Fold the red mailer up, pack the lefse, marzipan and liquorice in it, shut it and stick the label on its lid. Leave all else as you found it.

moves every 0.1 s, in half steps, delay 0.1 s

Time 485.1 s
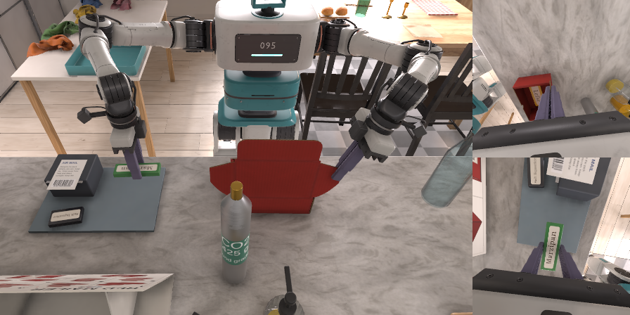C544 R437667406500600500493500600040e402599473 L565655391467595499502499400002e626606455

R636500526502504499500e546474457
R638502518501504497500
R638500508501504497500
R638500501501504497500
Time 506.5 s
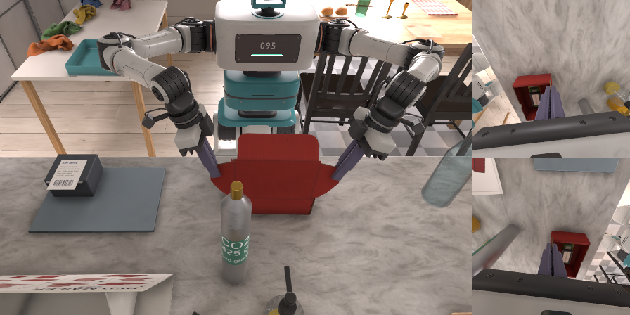C544 R489655393533594494512502599002e420604453 L565655392468594494510498401002e627606456

R512502521499576498500 L488502522498426501500
R518502517496584498500 L482502520497414502500
R526502509496588498500e506466506 L476504511495410503500
R529502497495588496500e528460491 L471504500496410505500
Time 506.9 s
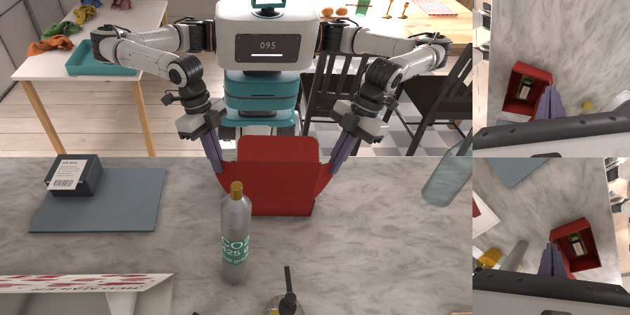C544 R491655396526593475564503577002e415601458 L562655396475594476562496422002e634604462

R531504489497584495500e546464479 L469504490496410505500
R533504480494580494500 L468506481494414506500e447466471
R533506473491576494500 L466506475490422507500
R529508471484562491500 L470510474484434508500
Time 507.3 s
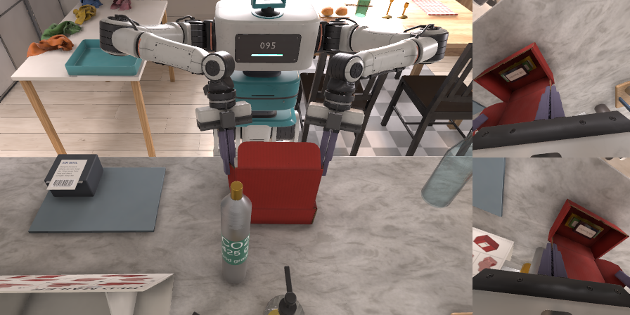C544 R498656394508591460597502523002e423593455 L556656394493592461597498477002e628597459

R520512472478544493500 L478514474477450508500
R512520478468524495500 L488522479467470505500
R503526483459510496500 L493528483458486502500
R499532488456502499500 L498532489454496500500
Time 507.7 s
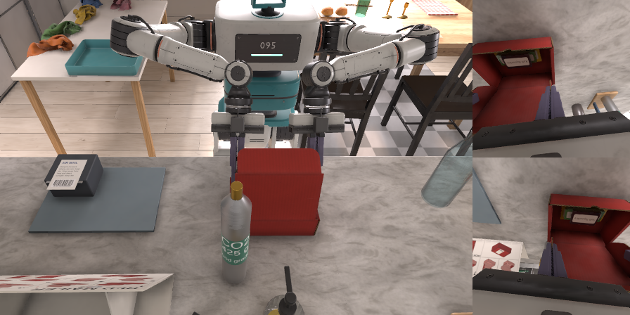C544 R502659388499581441600498495002e432591450 L552659389504581442600502510002e619595454

R497534492456500499500 L498534494456498499500
R499532498460498501500 L499534498460500498500
R498528501467496501500 L501528502466502499500e489530488
R500516500481496501500 L501516502480502499500
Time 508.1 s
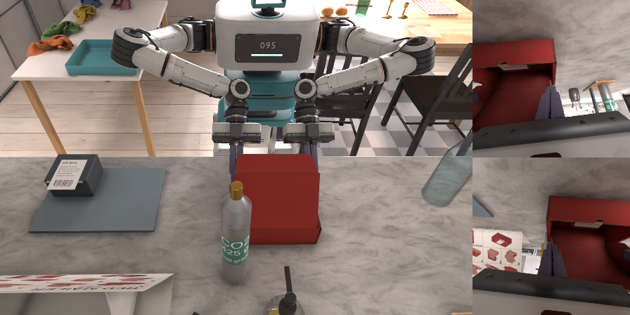C544 R501666388500557418600496497002e432598448 L552666389505558418600504509002e619601452

hold
R502500499502500499500 L499500498
hold
hold
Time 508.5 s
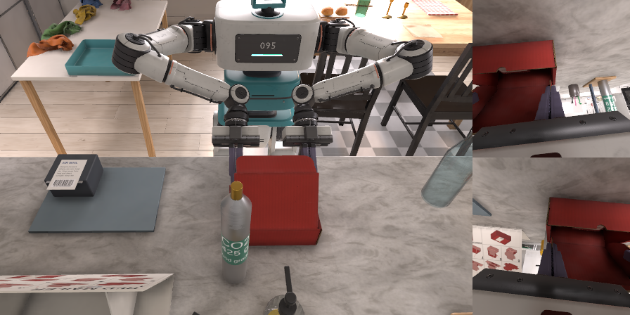C544 R501667388501553415600496498002e432601447 L552667389505553416600504508002e618603451

L500502500500500500522
hold
hold
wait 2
L499498498
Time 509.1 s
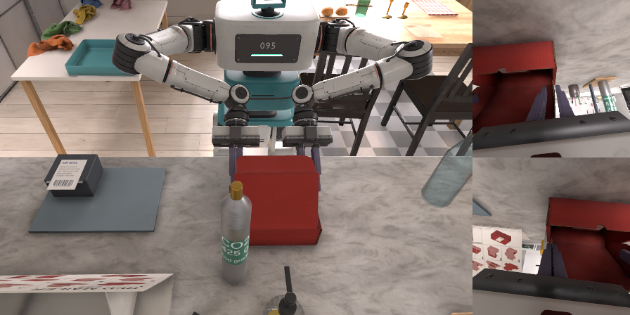C544 R501667388501553415600496498002e432601447 L552667389505553416600504508024e618603451

L499496503
L500488517
L499478534
L498470547
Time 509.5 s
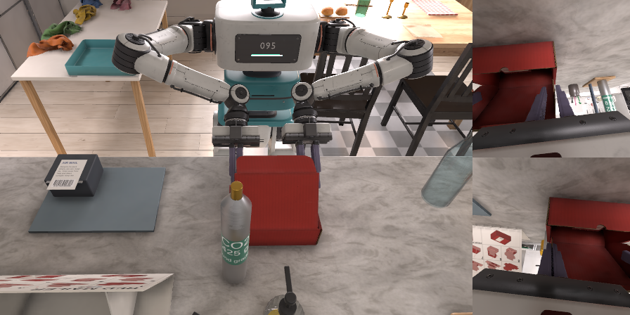C544 R501667388501553415600496498002e432601447 L551665392505553416600504508024e618603451

L504468548500502500528
L526474531503506498500e535476527
L551480514507512493500e567476549
L553474500518528483500e586470574
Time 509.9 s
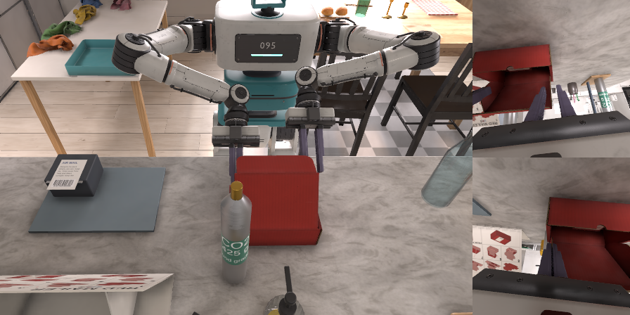C544 R501667388501553415600496498002e432601447 L555659400503554416600503505039e622599454

L542464491526546475500e581454592
L526454485530552473500e558452582
L510450483530552473500e525462551
L498450479529554471500e500468522
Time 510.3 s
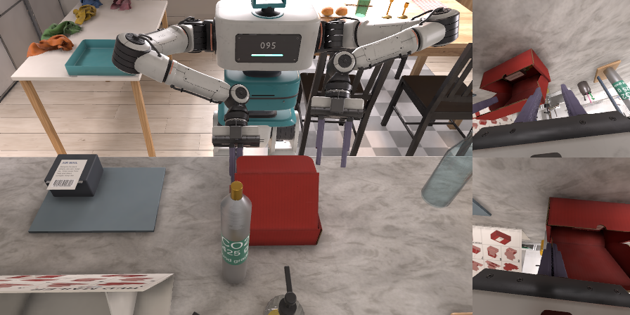C544 R501667388501553415600496498002e432601447 L563651398489570430595487472052e639590472

L483452478530558470500
L468460481532560469500
L449478486534562468500
L437496489535564467500
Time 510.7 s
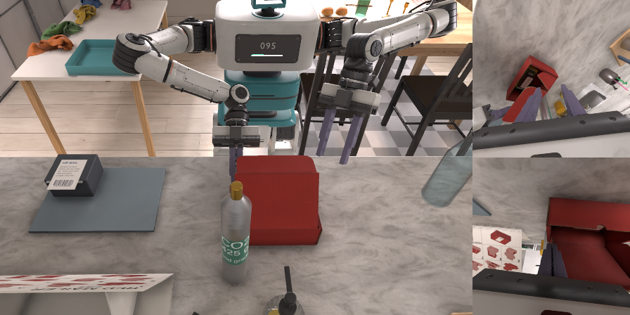C544 R501667388501553415600496498002e432601447 L558641393481587455570480431052e633584470

L431504491535566467500
L431506491534564468500
L439514493530558470500e354512444
L449522493527552472500e353520461
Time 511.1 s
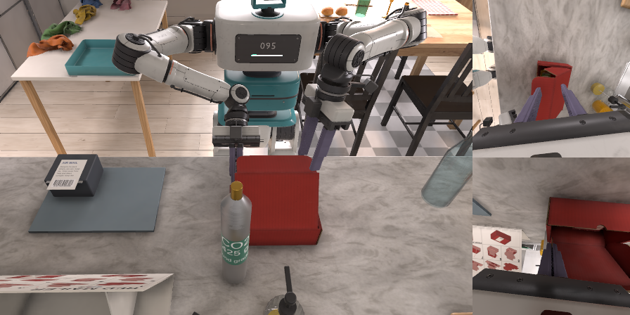C544 R501667388501553415600496498002e432601447 L543642392490599489524491403052e607584454

L459532494517536482500e392526476
R500502500500500500522 L468542495
L481540496499502498500
L486530497
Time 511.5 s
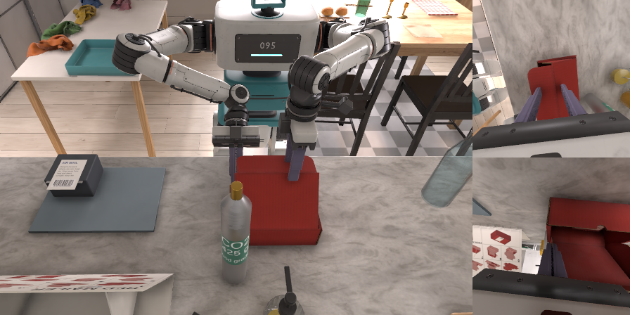C544 R501667388500553415600496498004e432601447 L535649391501600501503501400052e584589447

R501492512 L489518498
R500476529e497480507 L496512498
R502466542e497474509
R501464548501500497476e493476512
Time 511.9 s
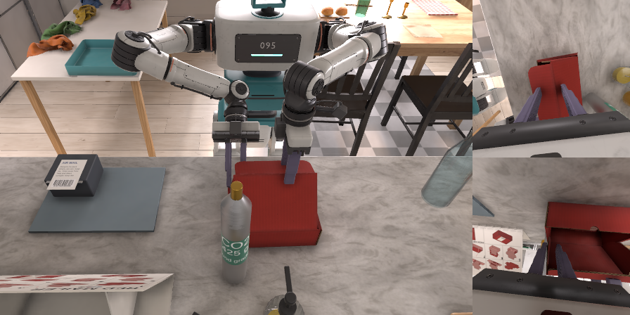C544 R501665392500553415600496498024e432599447 L534652391500600501503501400052e583590447

R482478534508498487500
R457498512518494476500
R454518490523490470500
R474538479524488467500
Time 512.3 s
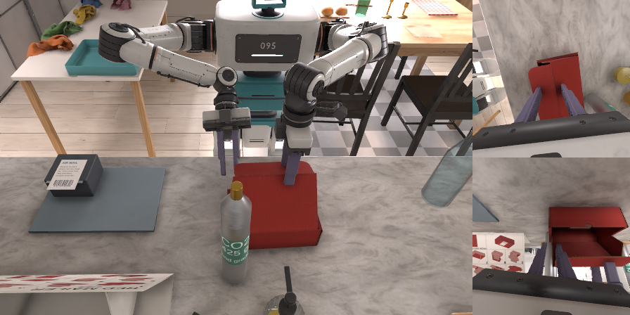C544 R496662398510559420599484501024e421597454 L534652391500600501503501400052e583591447

R497550473524490467500e446534539
R510552469524490467500 L502500499
R512546478518492476500
R505544489
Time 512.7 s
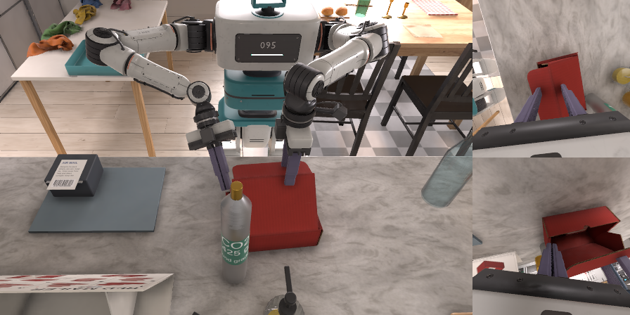C544 R495672392531567433592461504000e408605464 L534653391501600500503500400052e583590447

R504530499
hold
hold
hold
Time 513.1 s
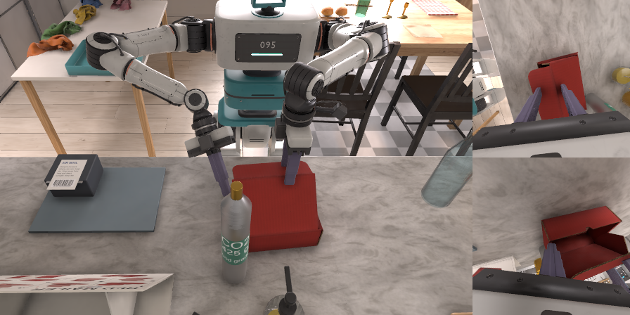C544 R496674391533566432591459504000e407608463 L534652391501600500503500400052e583590447

hold
hold
L501504494
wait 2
R501506502
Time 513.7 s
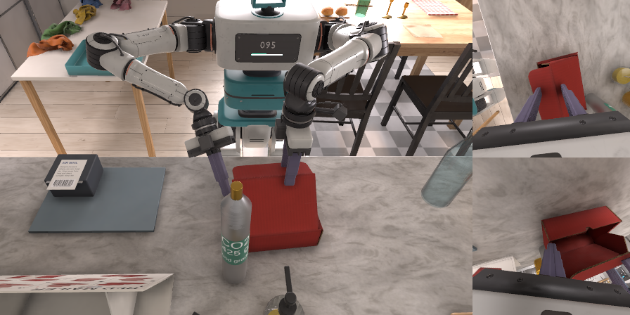C544 R496674391533566432591458504000e407608464 L534653391500600500503500400052e583591447

R499494496506498501500
R495494479504490502500e502480503
R492500467501482502500e499482506
R493514476500486500500e498500501
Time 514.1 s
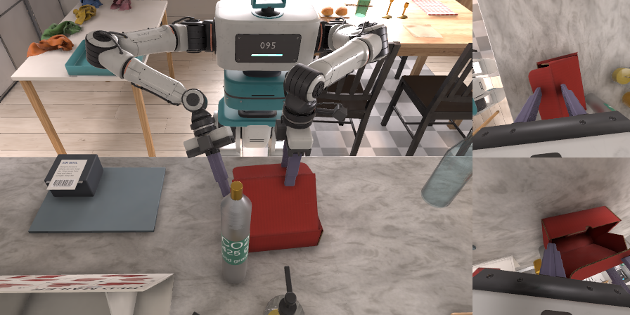C544 R495673389535568435591459506000e407606464 L534653391500600500503500400052e583591447

R497526492e501510497
R501522502
hold
hold
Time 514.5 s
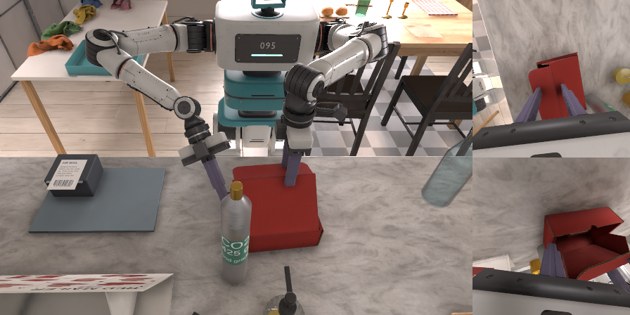C544 R495675385540566436590459513000e407606464 L534653391500600500503500400052e583591447

L492512496486490500500
L488524493470480498495
L492530498456486496500
L497530502449496493500
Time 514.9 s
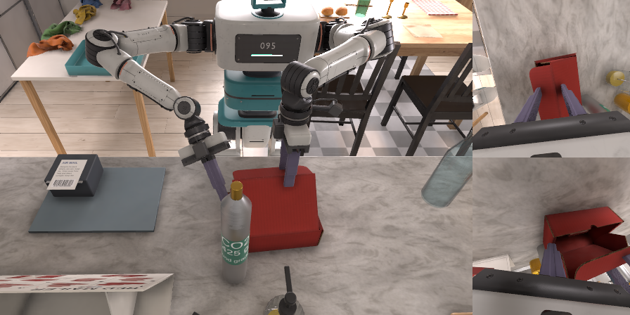C544 R495675385540566436590458513000e407606464 L533655390502599489510489401052e587588448

L499532506442500493500
L499534506435500493495
L501534504432500493491
L501532502437500492500
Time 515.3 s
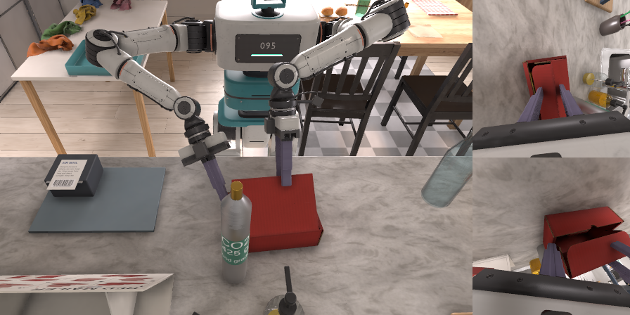C544 R495675385540566436590458513000e407607464 L532661391507584446510446417043e592578454

L499526498447500493500
L499522498463500496500
L498520501479500497500e458516492
L497520502490500499500e471512493
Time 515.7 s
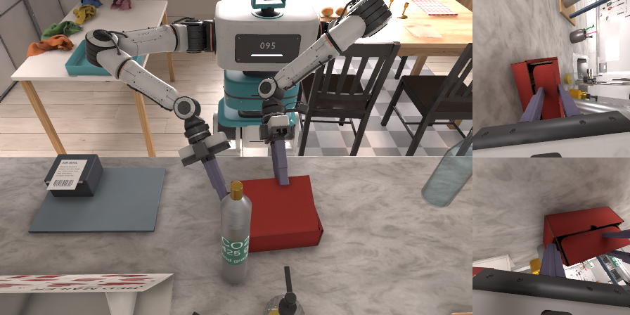C544 R495675385540566436590458513000e407607464 L532666393511556418506417444038e580577454

L498522504506500501500
L499520506528500503500
R493512500 L500518507548498504500
R478494500 L498518508562498506500
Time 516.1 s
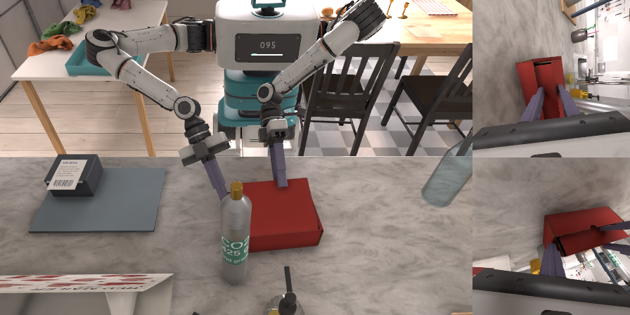C544 R495675385540566436590458513000e407606464 L532670395510560420507420441038e579578453

R453472491507510514540 L498518508566500509500
R424442481512526535540 L495516511566500511500
R400438481518538555540e553410481 L497518509563500511500
R388444484521542563540e570412472 L497520507556502508500
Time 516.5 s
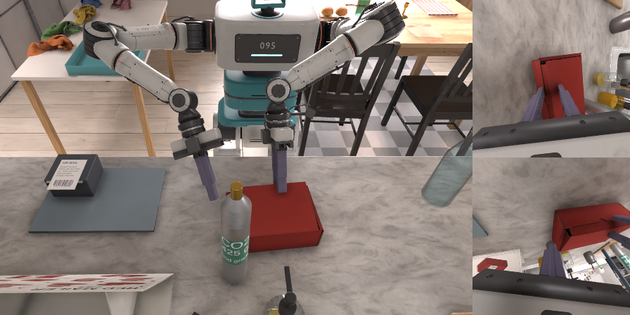C544 R485669383525573437595469503000e407599466 L532674397507590456511456411038e591582451

R379456492521544563540e576428470 L499518506547502505500
R374472506521546563519 L499516503532500505500
R371482517521546563500e564486462 L498514501518500502500
R371492524521544563500e557508456 L498508501507500500500
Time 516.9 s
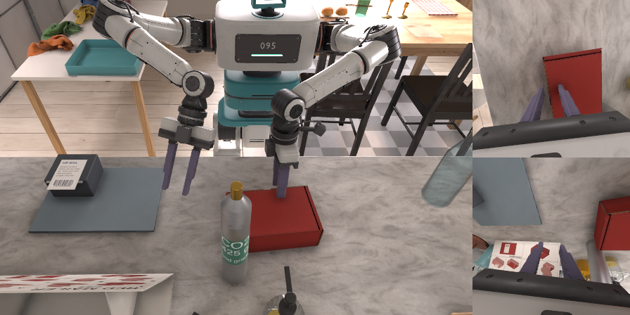C544 R459659382470581450594516471043e422584460 L531677398501599490512490401038e591593446

R369500528519544564500e562514456 L498502501502500499483
R370500525519544564500 L498494501
R373500526518544563500 L500480500500502500500
R373504526518544563500 L501466497499508498500
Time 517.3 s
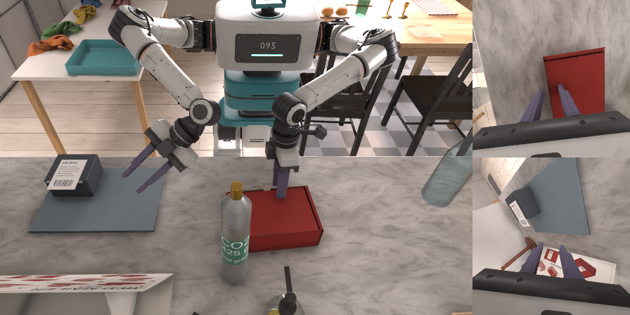C544 R431658387424562479563560450043e435587451 L531677398501600493512493401038e590594446

R380512523517540558500 L503460493498524497500
R399530518515534550500e528612462 L504462485496548493500
R422544514510522537500e508612476 L510468476494564492500
R448548509505510518500e492584491 L510474469493568490500
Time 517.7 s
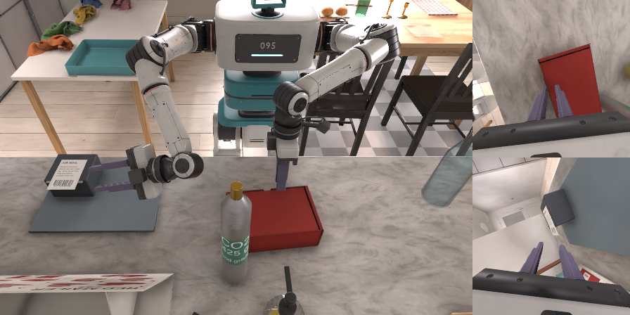C544 R406661392404526512516584448043e444605442 L532669396502600491492491401021e590591447

R471536503e486548500 L512478468493570490500
R488518501e491518501 L513480465493570490500
L514482464494570492500
L514484464494570492500
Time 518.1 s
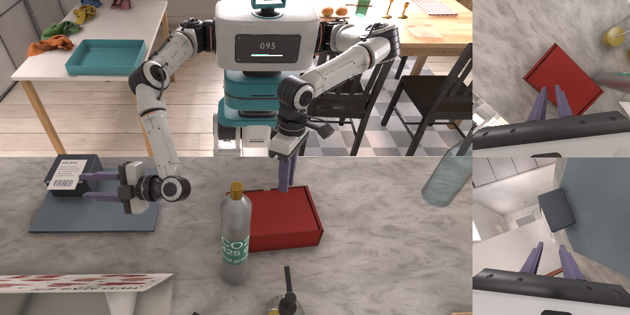C544 R398669393403518517507586449043e442617441 L534664389503599485442489419021e591591447

L511484463493572490500
L511482463492572491500
L511482463492570491500
L514482464493570490500
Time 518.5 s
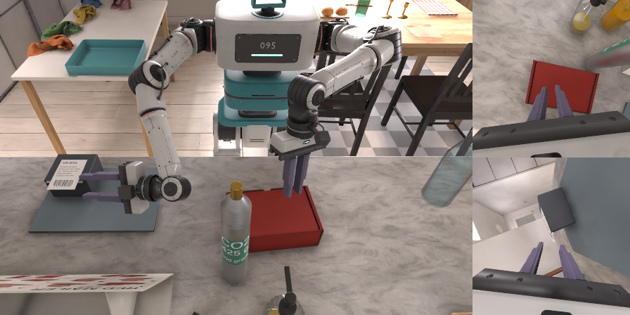C544 R398669393403518517507586449043e442617441 L537660381499598479408491461021e593593446

L511484466493568490500
L510486469494562492500
L508488473496552493500
L507490478497540495500
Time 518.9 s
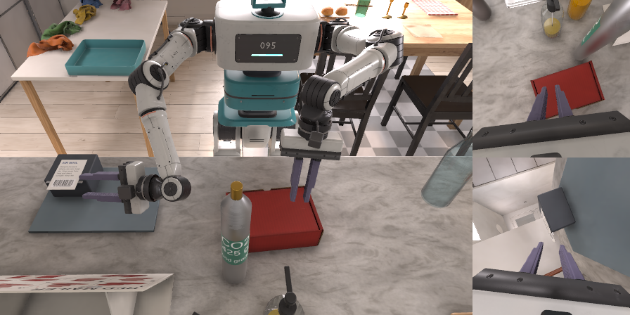C544 R398669393403518517507586449043e442617441 L540656374495597476401497510021e594595446

L504494488495526496500
L501498494496512498500
hold
hold
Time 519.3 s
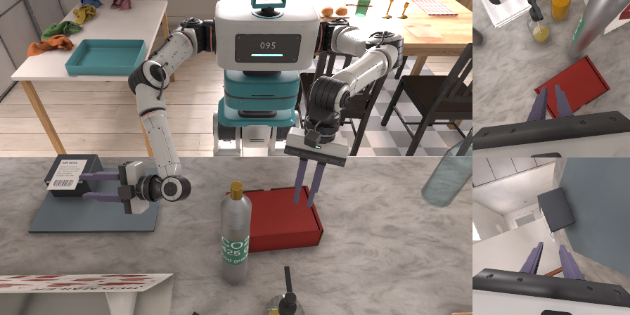C544 R398669393403518517507586449043e442617441 L541655370492596475405500531021e594596445

L500500500
hold
hold
L499498503
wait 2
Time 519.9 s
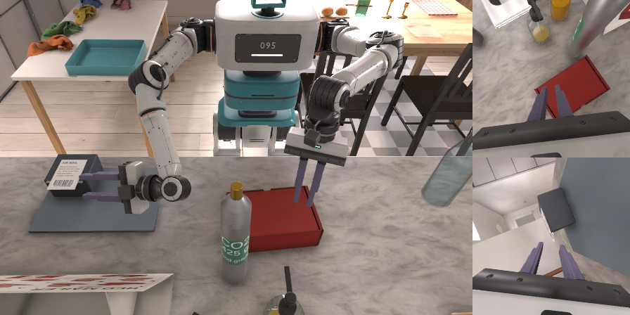C544 R398669393403518517507586449043e442617441 L541654371492596475405500531021e594596445

hold
R487502506
R472506512500498500500
R454508514e460502512
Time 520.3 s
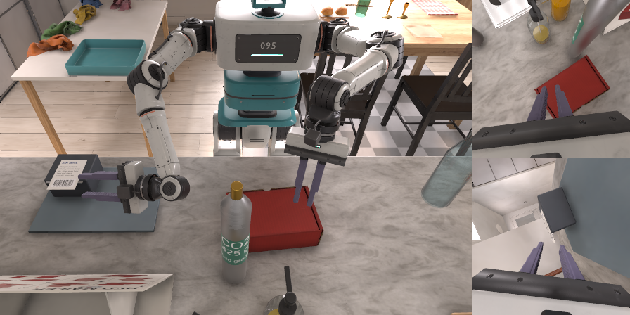C544 R397669394403518517507586449043e441616441 L541654371492596475405500531021e594596445

R446510512500498500500e455508516
R453510510 L500500500
R469506504
R484500501
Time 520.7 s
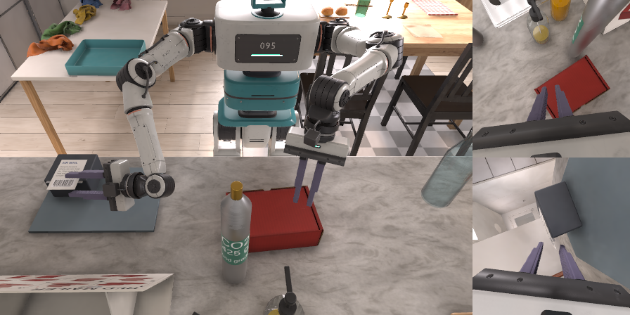C544 R386672396403518515508586449043e433617444 L541654371492596475405500531021e594596446

hold
R500500500
R502500499500500500497
hold
hold
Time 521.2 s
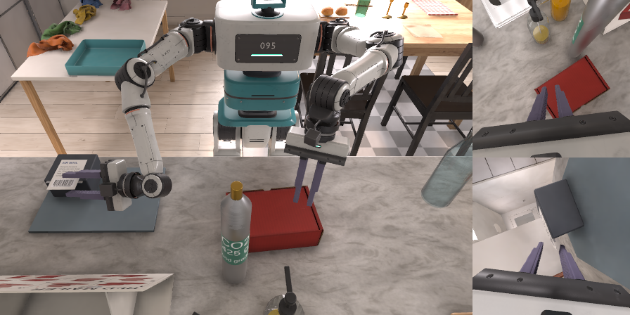C544 R385671396403518515508586449043e432617445 L541654371492596475405500531021e594596446

hold
R500500500500500500497
hold
R500500500500500500497
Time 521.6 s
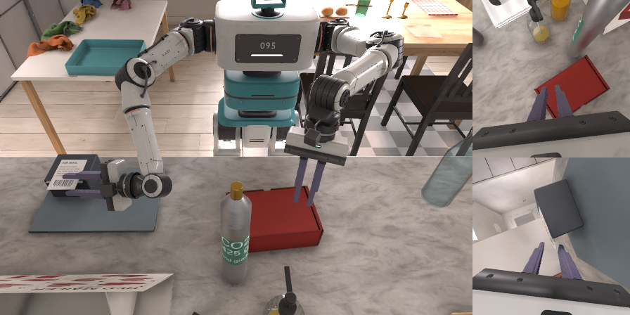C544 R385671396403518515508586449037e432617445 L541654371492596475405500531021e594596446

hold
R500500500500500500497
hold
R500500500500500500497
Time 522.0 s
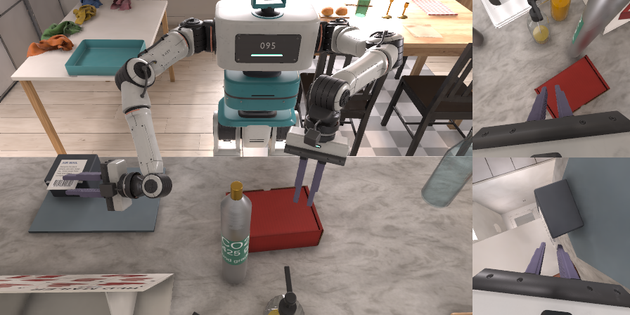C544 R385671396403518515508586449031e432617445 L541654371492596475405500531021e594596446

hold
R500500500500500500497
hold
R500500500500500500497
